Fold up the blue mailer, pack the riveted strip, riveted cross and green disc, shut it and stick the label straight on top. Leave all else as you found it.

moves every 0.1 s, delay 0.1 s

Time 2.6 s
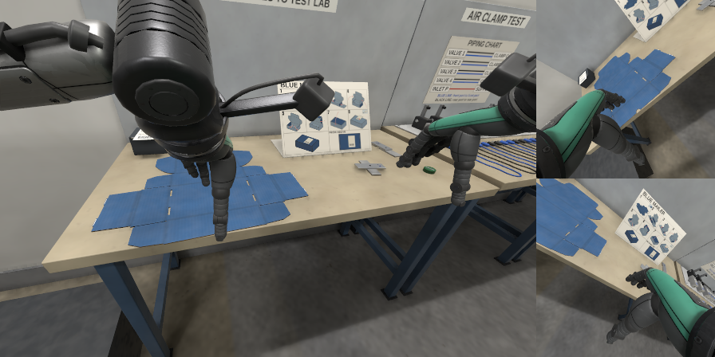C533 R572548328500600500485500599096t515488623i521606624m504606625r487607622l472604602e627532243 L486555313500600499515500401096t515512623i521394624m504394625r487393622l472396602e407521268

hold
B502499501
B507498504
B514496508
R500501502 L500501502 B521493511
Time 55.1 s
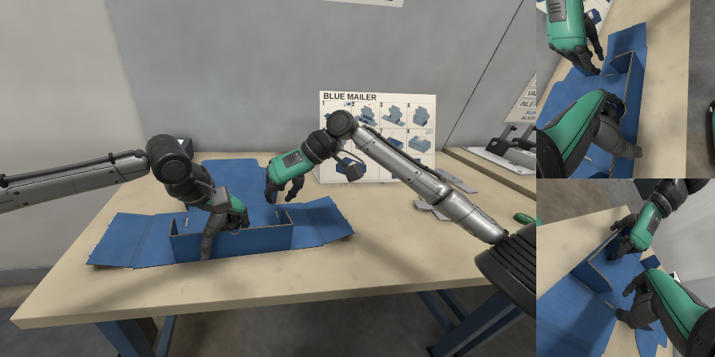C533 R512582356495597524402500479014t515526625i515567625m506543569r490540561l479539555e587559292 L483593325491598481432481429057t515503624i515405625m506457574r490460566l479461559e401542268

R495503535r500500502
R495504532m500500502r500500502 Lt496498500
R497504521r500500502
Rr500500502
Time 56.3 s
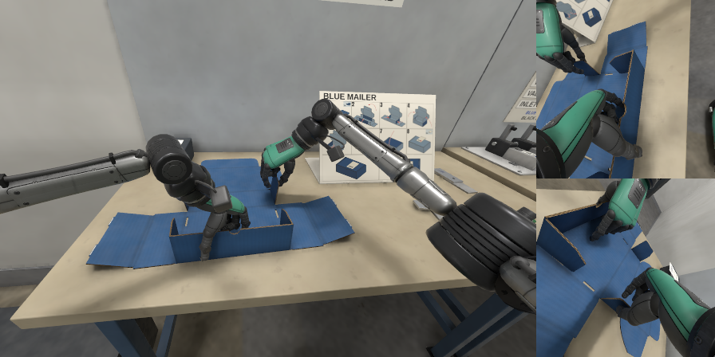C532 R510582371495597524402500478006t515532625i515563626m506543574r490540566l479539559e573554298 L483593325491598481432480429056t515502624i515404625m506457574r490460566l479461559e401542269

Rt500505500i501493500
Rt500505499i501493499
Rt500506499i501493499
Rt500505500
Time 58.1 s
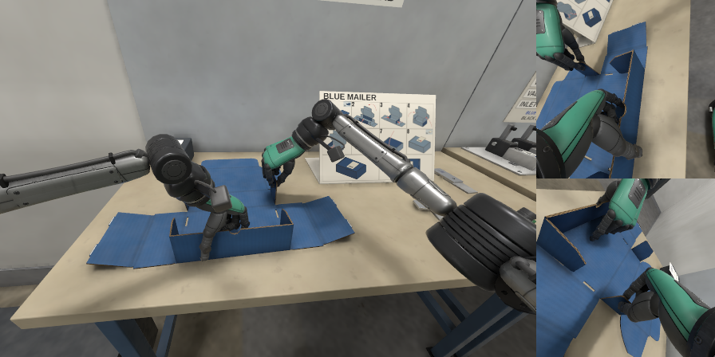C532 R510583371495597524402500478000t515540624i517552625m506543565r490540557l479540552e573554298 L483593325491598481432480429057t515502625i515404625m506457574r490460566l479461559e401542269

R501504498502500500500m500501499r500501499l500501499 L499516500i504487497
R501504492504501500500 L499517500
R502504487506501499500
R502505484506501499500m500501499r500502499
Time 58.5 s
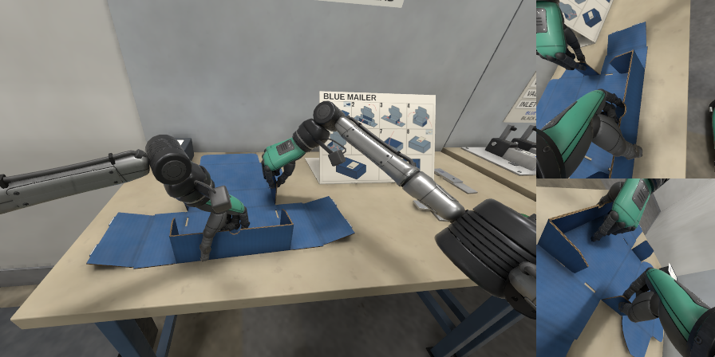C532 R510582369495596528402501479000t514540624i517552625m506544563r490541556l478542551e576555297 L483593325491598481432481429056t515502625i515404626m506457574r490460566l479461559e401543269

R502508482506500498500
R503511479506500498500 Li504486497
R503515478506500498500
R503519479506501498500
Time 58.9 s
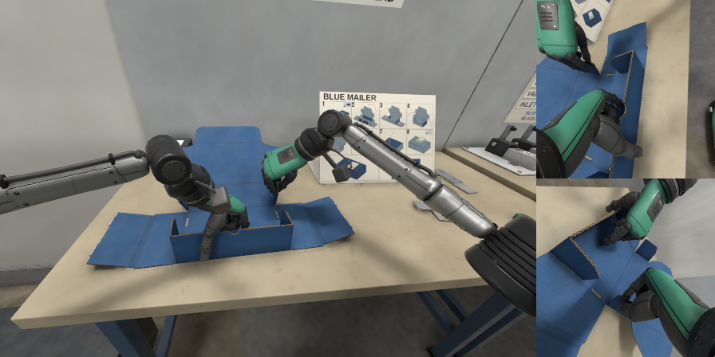C532 R511582362498592539402506481000t514540624i517552625m506545563r490543556l478542551e586559293 L483593325491598482432481429056t515502625i515404626m506457574r490460566l479461559e401543269

R502522483506500499500 Lt498499500i502491498
R502524486507500500500 Lt500493501i501504501m500500498r500500499l500500499
R502524489507500501500 Li500505501m500500497r500499498l500500498
R502524492507500501500 Li501505501
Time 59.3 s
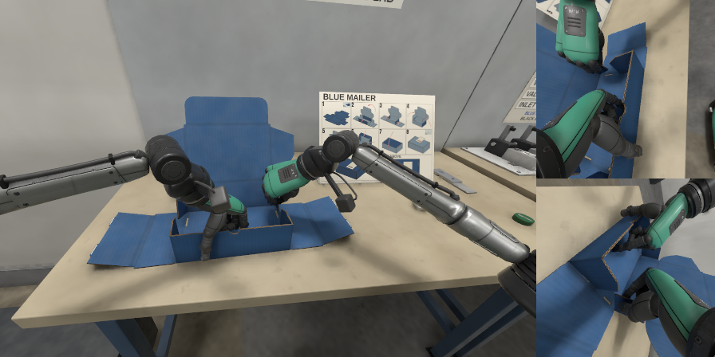C532 R511587356499586551402509483000t514540624i517552625m506545562r490543556l478542551e595562287 L483593326492598482432481429054t516500625i514405626m506457573r490460565l479461559e401543269

R501524495506500501500 Lm500500497r500499498l500499498
R500523497505499501500t507528486 Lr500500498
R500520500t506529486
hold
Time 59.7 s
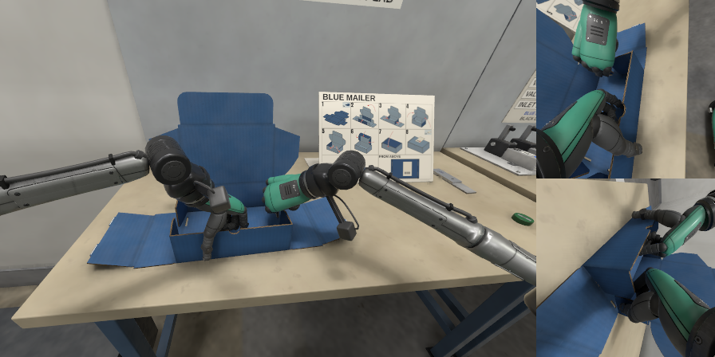C532 R511590353497579561402508484000t512539624i517551625m507546561r490543556l478542551e600565282 L483593326492598482432481430053t516499625i514405626m506457570r490459563l479460556e401543269

Ll500500499
Lm500500499r499500499
hold
R501515505497500499500 L498516501
R502517505499500500500 L498515501494502503500
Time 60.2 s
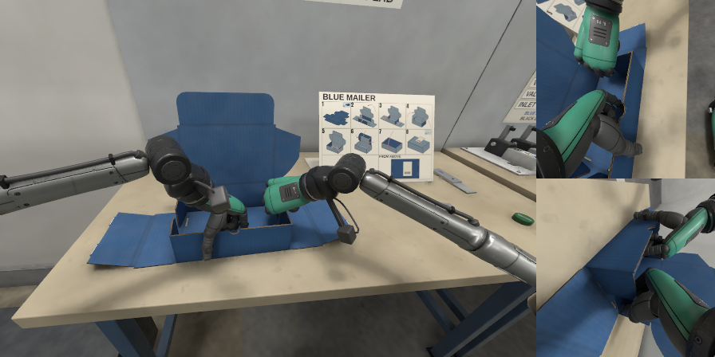C532 R511590353497578562402508484000t511539624i517551625m507546561r490543556l478542551e601565282 L483593326492598482432481430053t516499625i513405626m506457569r490459562l478460555e401543269

R502519505502499500500 L498515502494503503500
R502520505506498501500e507502492 L498515502495504503500
R501520504509498501500
R501519504510499502500
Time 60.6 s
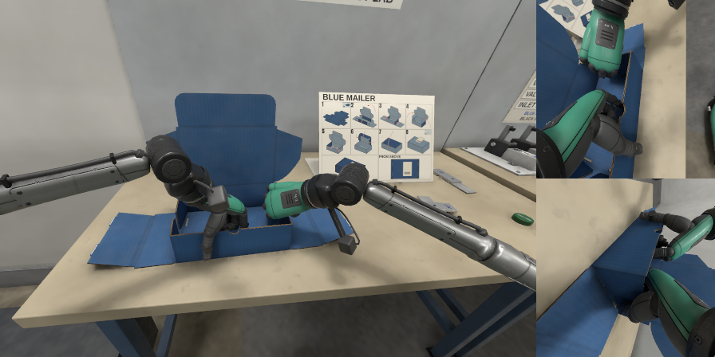C532 R512592353495571570402508484000t512539624i517551625m506546561r490543556l478542551e603566279 L483593326491598482430481431053t517498625i513405626m506457569r490459561l478460555e401543270

R501520504507499501500
hold
hold
hold
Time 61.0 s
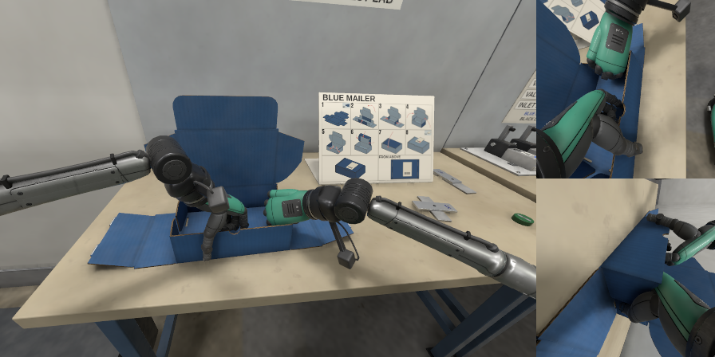C532 R512593353493564576402508484000t513540624i517552625m506546561r490543556l478542551e606567276 L483593326491598482430481431052t517498625i513405626m506457569r490459561l478460555e401543270

R502515506501500500500
R502516506502500500500
R501516506502499500500
hold
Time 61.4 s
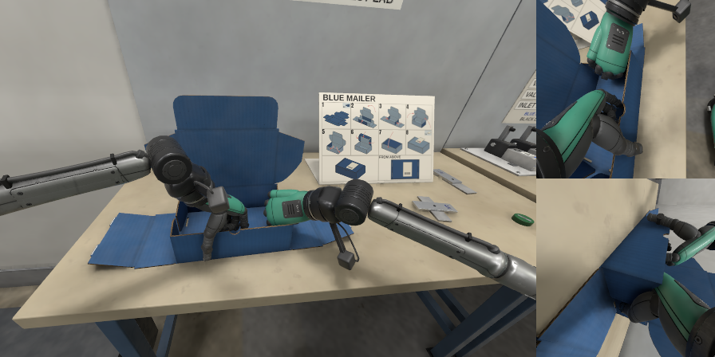C532 R512593353493563577402508484000t513540624i517552625m506546562r490543556l478542551e607567276 L483593326491598482430481431053t517498625i513405626m506457569r490459561l478460555e402543269

hold
R502516506501500500500
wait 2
L498505502
L497494501
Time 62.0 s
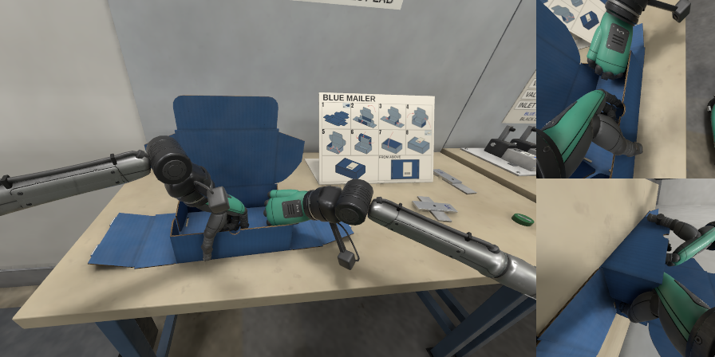C532 R512593353493563577402508484000t513540624i517552625m506546562r490543556l478542551e607567276 L483593326491598482430481431053t517498625i513405626m506457569r490459561l478460555e402543269

L497478501
L496466501t498497500i500504500r500499499
L498475500t500497500i500504500m500499499l501500499
Lt500496500i500505500m500499498r500499498
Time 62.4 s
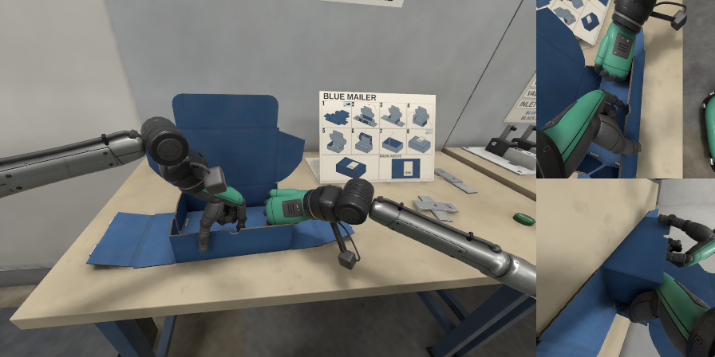C532 R512592352493563577402508484000t513540624i517552625m506546562r490543556l478542551e607566275 L482585324489597479430477433047t515495626i515410627m506457569r490459561l478460555e402540269

Lt500508499i500493498m500500506r500499503l500500503
Lm500500506r500500504
R500502502500500500500 L500502503t500509499
Lm500500502
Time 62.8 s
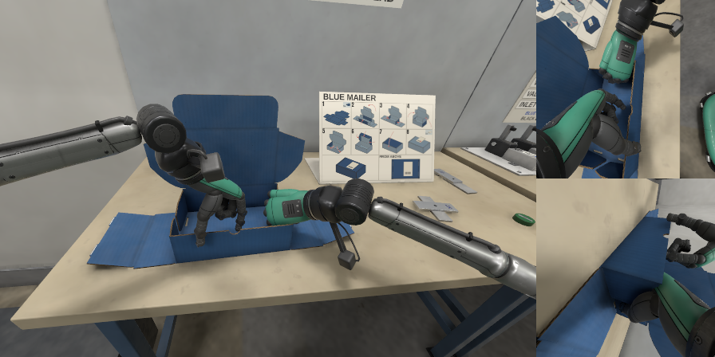C532 R512592352493563577402508484000t513540624i517552625m506546562r490543556l478542551e607566275 L482582324489597478430476433051t515498625i515407626m506457573r490458563l478460557e402539269

L500501502r500501501l501500501
hold
Lr500501501
Ll500501501
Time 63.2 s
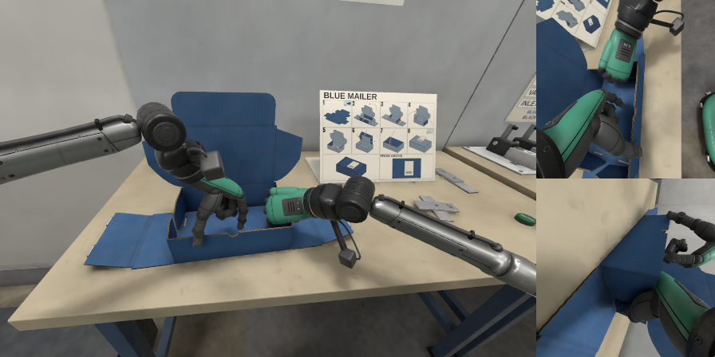C533 R512591352493563577402508484000t513540624i517552625m506545562r490543556l478542551e607566274 L482582324488597477429476433056t515502625i515404625m506457575r490459565l479460559e402539268

R501509500 Lr500500501
R502514500501499500500 L500503501
R502517500 L500503502
R502517501501499499500 L500503502
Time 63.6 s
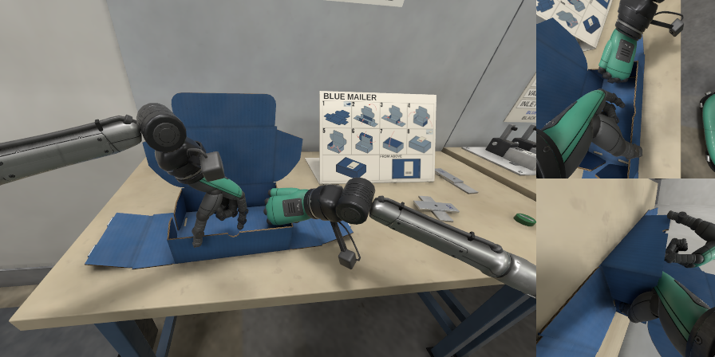C533 R512592352492563578402508484000t513540624i517551625m506545562r490543556l478542551e607566274 L482582324488597478430476433056t515502625i515404625m506457575r490460566l478461560e402539269

hold
R502516501
hold
hold
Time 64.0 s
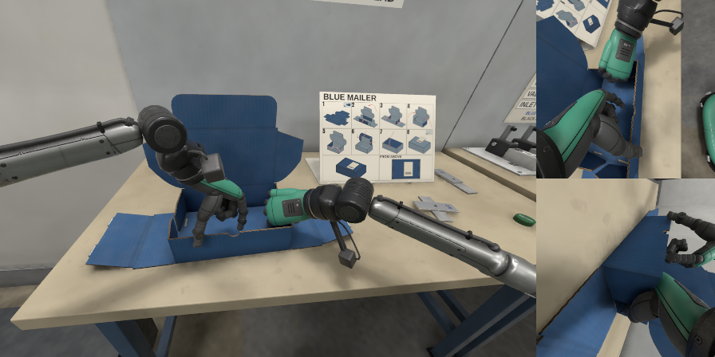C532 R512592352493564577402509484000t513540624i517552625m506545562r490543556l478542551e607566275 L482583324489597478429476433056t515502625i515404625m506457575r490460566l478461560e402539269

hold
L500502503
hold
L501502503
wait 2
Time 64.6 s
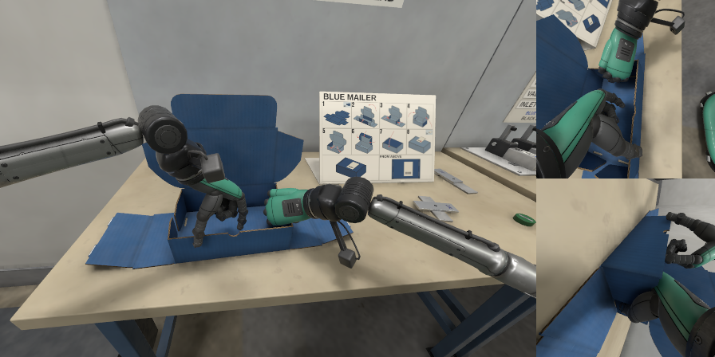C532 R512592352493564576402509484000t513540624i517552625m506545562r490543556l478542551e607566275 L482583325489597478430476433056t515502625i515404625m506457575r490460566l478461560e403539269

hold
L491482503501493499500t500495500i500507500
L481464505502487498500t500490500i500513500
L471458507503484496500t500489500i500513500
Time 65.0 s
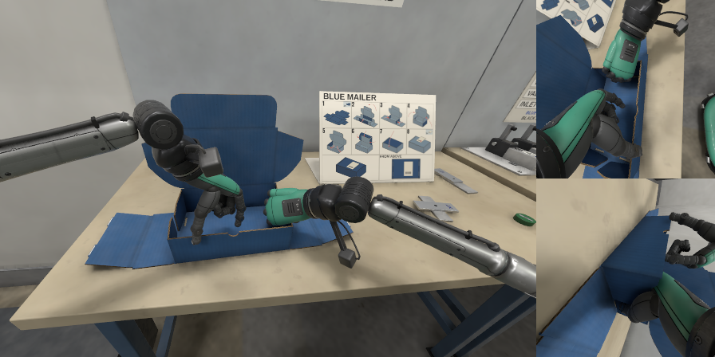C533 R512592352493564576402509484000t513540624i517552625m506545562r490543556l478542551e606566275 L480579325491597478433477429052t515500625i515408625m506457575r490460566l478461560e402539268

L465468506502486495500t500489500i500513500
L457479507502488493500t500490500i500513500e474496473
L451488507503489492500t500490500i500507500
L446496506503490491500t500491500i500504500
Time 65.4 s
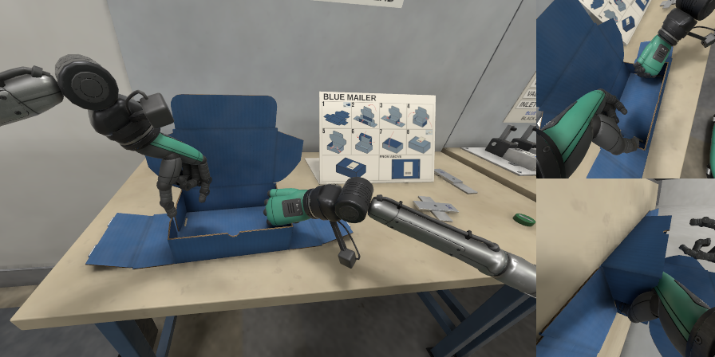C532 R512593352493564576402509484000t513540624i517552625m506545562r490543556l478542551e606566275 L465567328503598481447485417031t515486625i515425625m506457575r490460566l478461560e393535260

L445501504503490491500t500499500i500503500
L444508503502489491500t501489498i502516497m500500497r500500498l501500498
L444515502501488491500t500498500i500502500m500499500r500501500l501500500
L443523500499487491500t500491499i500506499m500500499r500500499
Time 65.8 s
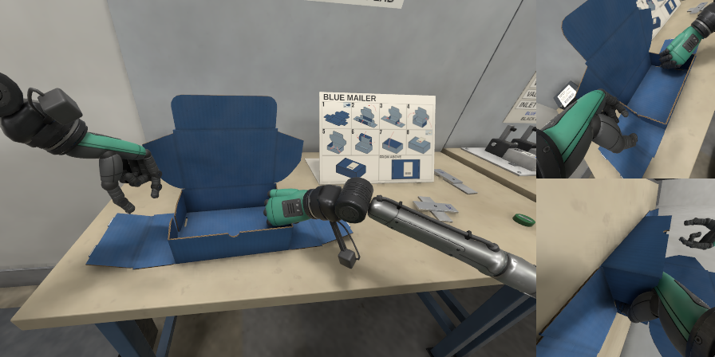C532 R512593352493564576402509484000t513540624i517552625m506545562r490543556l478542551e607566275 L443567329518597487459495409017t516478624i516434624m506457573r490460565l479461559e382539245

L443529499498486491500t499502501i498493502m500500502r500500501l500500501e486508464
L444534497497486490500i499496501m500500501
L447536496497487491500
L457537497498488492500
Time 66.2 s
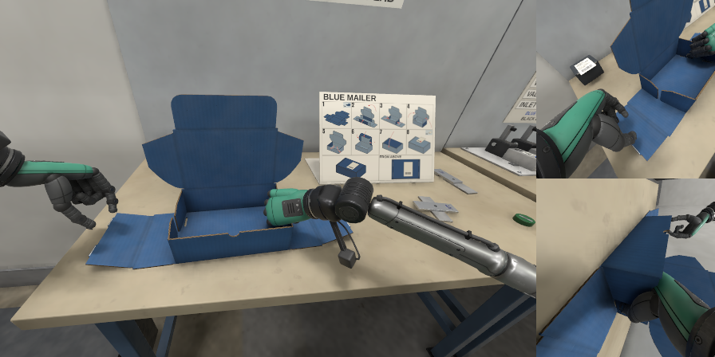C532 R512592352493564576402509484000t513540624i517552625m506545562r490543556l478542551e607566275 L421579328534594489476498403019t515477625i515430626m506456574r490460566l479461560e376543231

L470536499498490494500
L484534500499492495500
L494531500499495497500
L499520501
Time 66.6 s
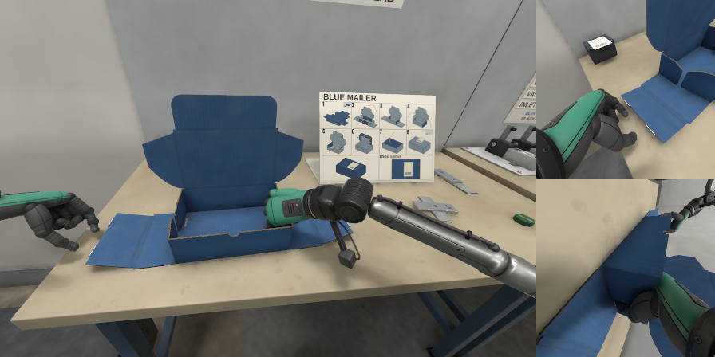C532 R512592352493564576402509484000t513540624i517552625m506545562r490543556l478542551e607566275 L410592327543590493489497401020t515478625i515429626m506456575r490460566l479461560e374546223

L500509502500499500500
L501502502
hold
hold
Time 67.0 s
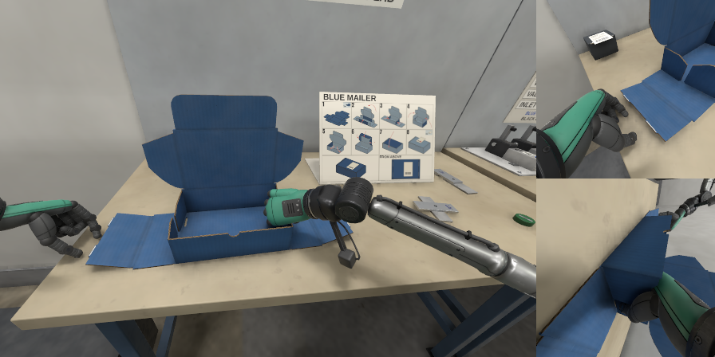C532 R512593352493564576402509484000t513540624i517552625m506545562r490543556l478542551e606566275 L410596327543590494490498401020t515478625i515429625m506456575r490460566l479461560e374547223

L510502502500500502500
L519502503501499502500i499499500
L520501504502500499500
L514499504502500494500
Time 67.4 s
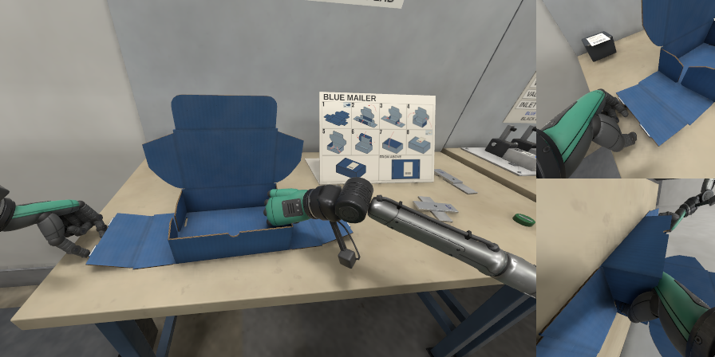C532 R512593352493564576402509484000t513540624i517552625m506545562r490543556l478542551e606566275 L414596327542591495491499400020t515478625i515429625m506456575r490460566l479461560e374547223

L512491504501500493500i500498500
L513481504500501494500
L517473505500504499500i501497500
L521472505500508504500e502493514
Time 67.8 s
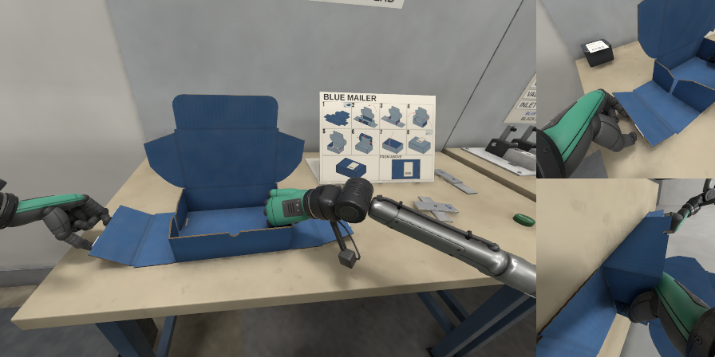C532 R512592352493564577402509484000t513539624i517551625m506545562r490543556l478542551e607566275 L419590328549587496491501400020t515478625i515430625m506456575r490460566l479461560e375547223

L526473506501509507500
L525480507502508507500i500498500
L511502504500502501500
L495524502498496495500
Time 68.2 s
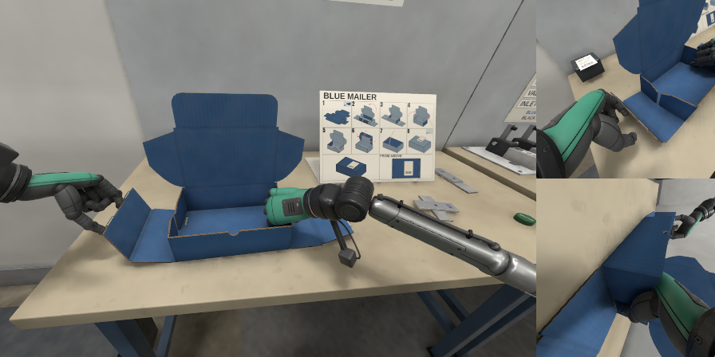C533 R512592352493564576402509484000t513539624i517552625m506545562r490543556l478542551e607566275 L427581329541591494480502402021t515478625i515428625m506456575r490460566l479461560e375545228

L495533501497494494500
L505526503
L517508504501503503500
L522490504504508508500i500501501
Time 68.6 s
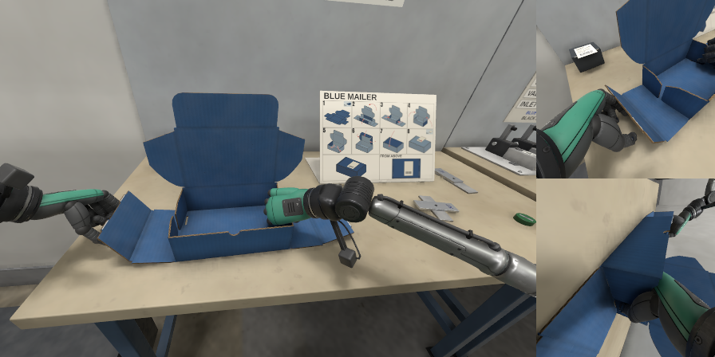C533 R512592352493564576402509484000t513539624i517551625m506545562r490543556l478542551e607566275 L428591329547588494486500401021t515478625i515427625m506456575r490460566l479461560e376547227

L524477504506514513500
L525473503508518515500
L528472503512522517500i501502500e505490517
L530472502514525517500
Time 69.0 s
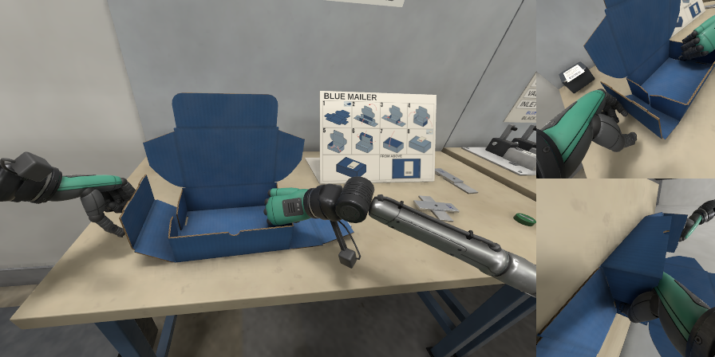C533 R512592352493564577402509484000t513539624i517552625m506545562r490543556l478542551e607566275 L436582330530595496466506406021t515478625i514427626m506456574r490460566l479461560e377546233

L530473503515526514500i501502499
L530477505514526508500
L529485508512525504500
L528495510509524502500i500499500
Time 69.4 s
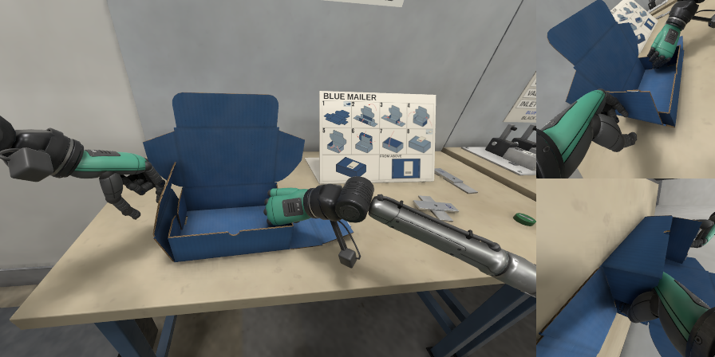C533 R512592352493564576402509484000t513539624i517552625m506545562r490543556l478542551e607566275 L447572332515599508434516426020t515478625i516430625m506456574r490460566l479461560e379543239

L525504511504523502500
L520511510501523502500i500498501
L513516509499522502500i499496501
L507519507498520502500e515506521
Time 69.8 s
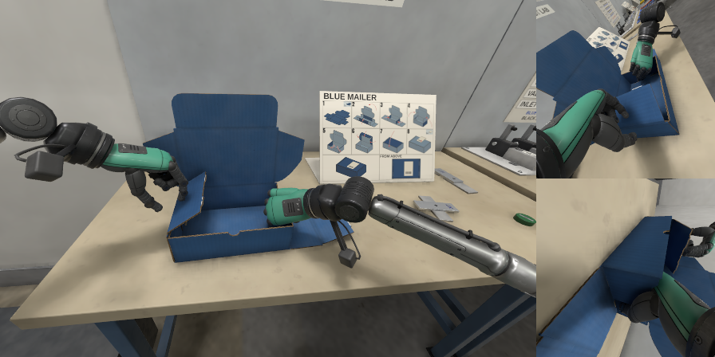C533 R512592352493564576402509484000t513539624i517551625m506545562r490543556l478542551e607566275 L456573335515598510414518452018t515478625i516433625m506456574r490460566l479461560e384546249

L503520506497518505500i499493501e515502520
L501520506496516508500i499493501
L501520506495512513500i499494501
L500519505495508515500i500497500
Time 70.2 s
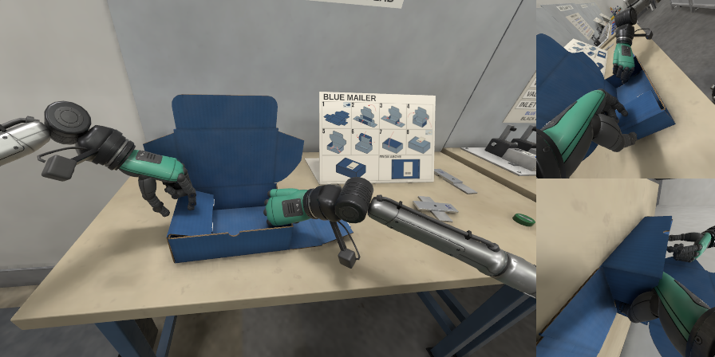C532 R512592352493564576402509484000t513539624i517552625m506545562r490543556l478542551e606566275 L457580337510599503404510475022t515478625i515427626m506456575r490460566l479461560e391547258

L500513503497504511500i500499500
L499507502
Li500502500
hold
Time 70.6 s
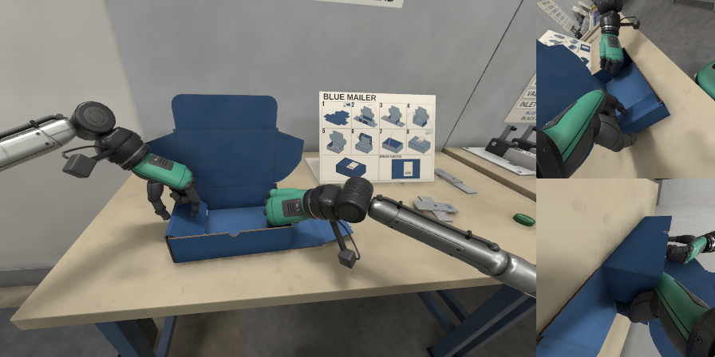C532 R512592352493564576402509484000t513539624i517552625m506545562r490543556l478542551e606566275 L457583337498600500402498480023t515478625i515425626m506456575r490460566l479461560e395546263

Li500503500
Rt507531484i507470482 L501506503499500505500t500494500i500501500
Rt507532483i507469481 L504513505497500512500
L505518506496500517500t500494500
